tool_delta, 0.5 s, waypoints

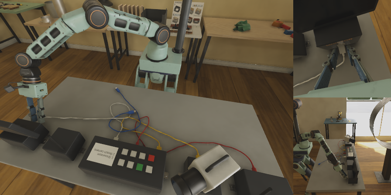R -540 543 382, -10 87 -48, -97 1 23, 32. Base. Camera 1398, 0 72 70, 100 0 0

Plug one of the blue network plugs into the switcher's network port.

R458430425524497458513 B500500500
